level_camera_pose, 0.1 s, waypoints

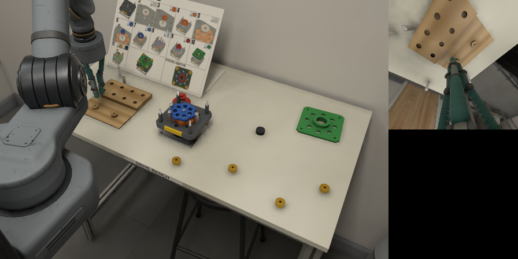R -315 720 939, 0 100 0, 81 0 -58, 11. Base. Camera 781, 0 69 73, 100 0 0
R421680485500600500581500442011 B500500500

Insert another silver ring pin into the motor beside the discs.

R422677484499600500581501441007
